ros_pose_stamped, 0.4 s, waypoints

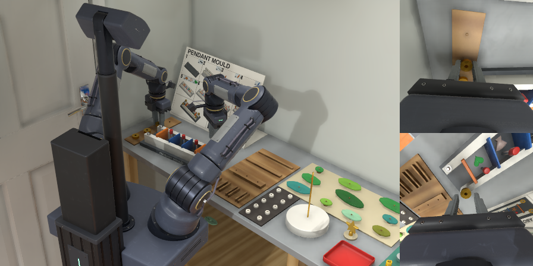R 489 -27 98, 0 0 -100, 58 82 0, 36. L 563 291 25, 0 0 -100, -20 -98 0, 27. Camera -1077 -991 1236, 71 47 -52, 55 -84 0
right_pose: {position: {x: 0.4890, y: -0.0265, z: 0.0977}, orientation: {x: -0.302, y: -0.953, z: 0.002, w: 0.000}}
right_gripper: {position: 0.0359}
left_pose: {position: {x: 0.5627, y: 0.2915, z: 0.0247}, orientation: {x: -0.995, y: 0.102, z: -0.002, w: 0.001}}
left_gripper: {position: 0.0272}

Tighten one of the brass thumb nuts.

right_pose: {position: {x: 0.4882, y: -0.0279, z: 0.0735}, orientation: {x: -0.303, y: -0.953, z: 0.001, w: 0.000}}
left_pose: {position: {x: 0.5501, y: 0.2781, z: 0.0476}, orientation: {x: -0.950, y: -0.313, z: -0.001, w: 0.001}}
left_gripper: {position: 0.0182}
